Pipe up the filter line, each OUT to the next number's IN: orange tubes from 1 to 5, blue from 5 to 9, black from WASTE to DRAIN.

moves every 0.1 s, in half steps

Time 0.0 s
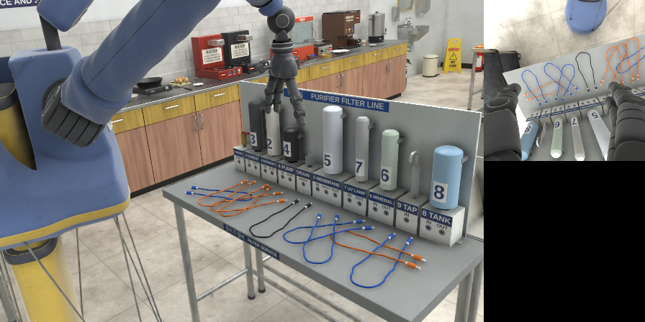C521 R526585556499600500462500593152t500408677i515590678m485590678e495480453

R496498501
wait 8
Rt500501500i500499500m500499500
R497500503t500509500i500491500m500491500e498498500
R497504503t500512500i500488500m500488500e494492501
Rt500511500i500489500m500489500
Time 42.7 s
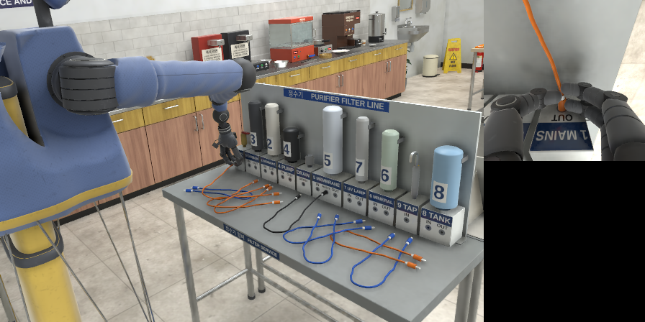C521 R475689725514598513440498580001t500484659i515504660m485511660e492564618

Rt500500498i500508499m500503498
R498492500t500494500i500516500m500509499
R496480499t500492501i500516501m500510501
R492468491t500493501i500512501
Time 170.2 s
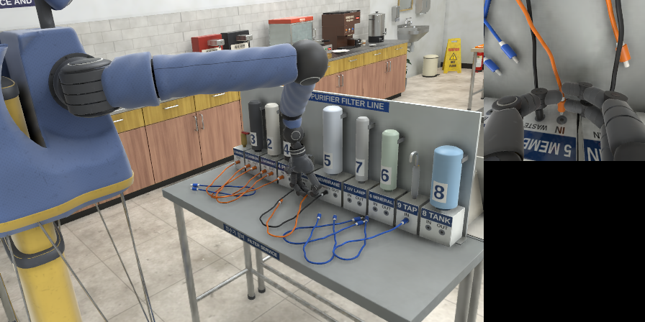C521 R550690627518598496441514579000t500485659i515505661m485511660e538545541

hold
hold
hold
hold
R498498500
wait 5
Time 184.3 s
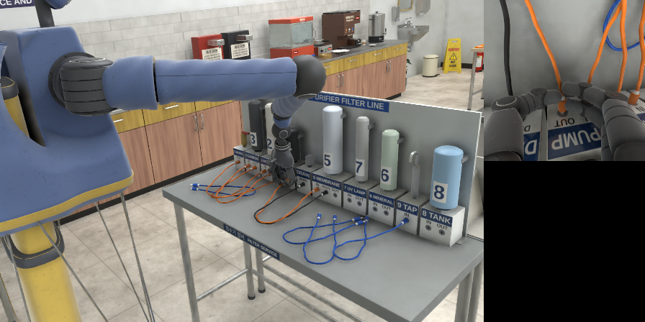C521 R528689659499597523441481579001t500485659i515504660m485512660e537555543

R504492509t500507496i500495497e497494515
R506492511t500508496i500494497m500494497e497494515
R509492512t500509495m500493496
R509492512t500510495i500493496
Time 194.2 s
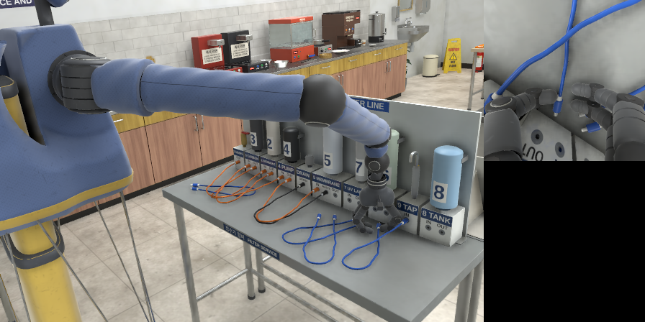C521 R600698567503600505403502524021t500477659i515521660m485522660e538559487

R500500510500526500500
R499500506500514500500i500501501
hold
hold
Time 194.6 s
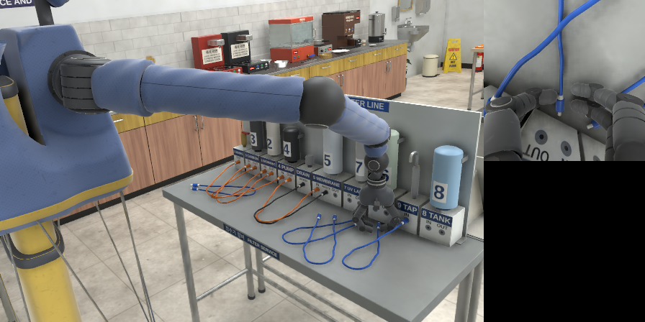C521 R600698568504600505405502533021t500477659i515520659m485522660e538560488

Ri500502502
Rt500505500i500497501m500495500
R498500500i500496501
R498502500500498500500t500505500m500495500
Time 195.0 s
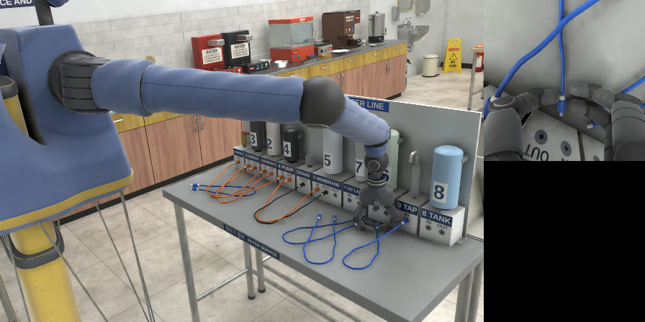C521 R600699568504600505405502533015t500481659i515518659m485518660e538560488

Rt500504500i500496501m500495500
R498500498i500497501m500495500
Rt500503500i500497501m500495500
Rt500498500i500497501m500501500
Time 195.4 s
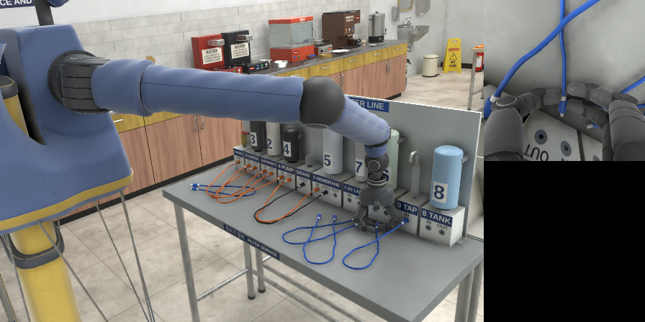C521 R600699568503600505405502532007t500484659i515513659m485514660e538560489

Ri500496501m500501500
hold
Ri500497501
Ri500497501
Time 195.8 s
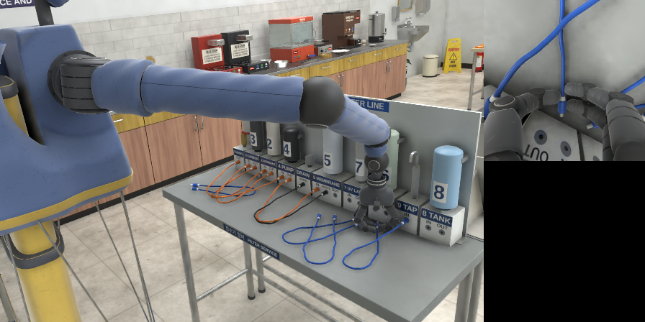C521 R600699568503600505405502532007t500482658i515509659m485515660e538560489

Ri500497501
R495500497i500497501
R491498494498500502500i500497501
R487498488495502505500i500496501
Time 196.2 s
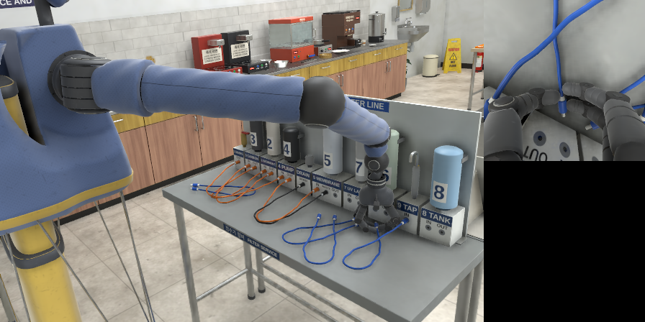C521 R599699568502600504405501533006t500482658i515506659m485515660e538560489

R485500487493500506500t500502500i500501501m500499500
R483500489495500505500t500505498i500499499m500496498
R488500492497500505500t500509496i500497497m500494497
R493498495t500510496i500494497m500493497
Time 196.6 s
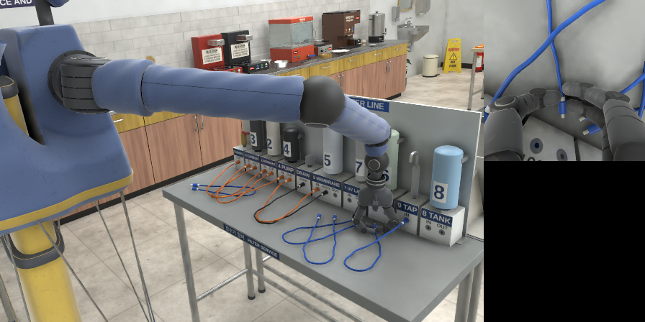C521 R597699566499600501406499533003t500484658i515506659m485513659e538560490

R496494499
R498488500504498499500t500507497e500492498
R498476500509500496500t500505498i500496499m500496499e497490474
R494466491517502492500t500503498i500497499m500497499
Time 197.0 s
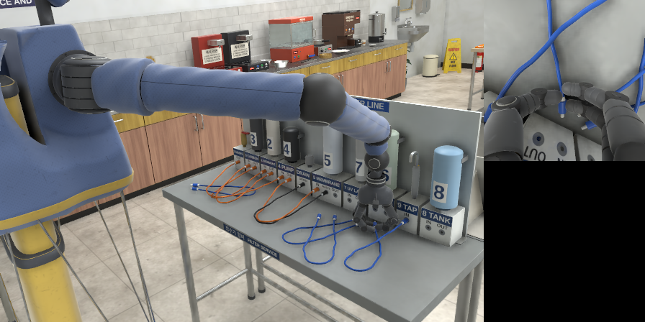C521 R597696566501600505406499533001t500485659i515505660m485512660e538558487

R485460470523508491500t500504498
R478458443525516491500t500505497i500496498m500496498
R469466415519524492500t500506497i500495498m500495498
R480474398513532495500t500507496i500494497m500494498
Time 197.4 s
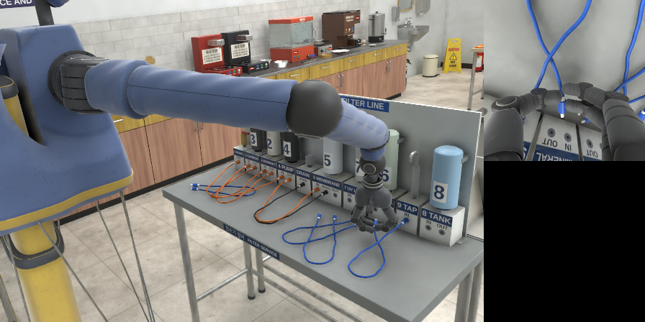C521 R593689551509598519411499546001t500485659i515505660m485512660e530556459

R517476396509540496500t500508496e456492407
R560472407507540496500e475492448
R594470433505536497500t500505497i500496498m500496498e493500487
R610476452504530499500t500504498e516504527
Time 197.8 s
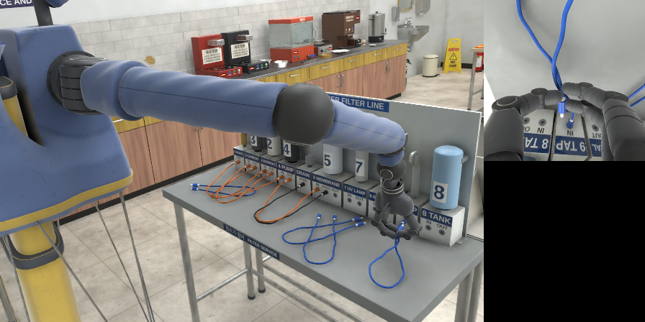C521 R605684535517596521426498568001t500485659i515505660m485512660e523554445

R614484467498526502500t500505497
R602496480493522506500t500506497i500495497m500495498
R573514499488514511500t500507496i500494496m500494497
R550524512484508514500t500508495i500493496
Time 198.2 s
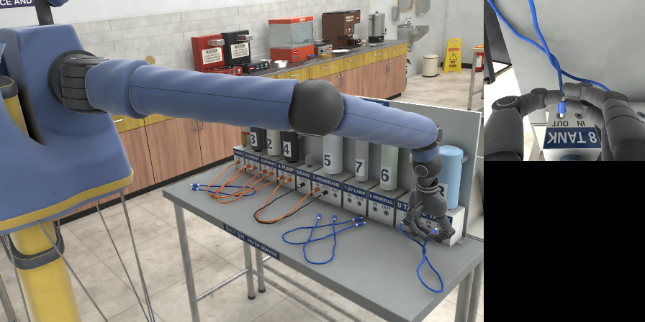C521 R629685530512598513439497579001t500485659i515505660m485512660e531556462

R528522518484504514500t500509495m500493497
R514516516488502511500
R502506508t500508495m500494497
Rt500505497i500495497m500496498
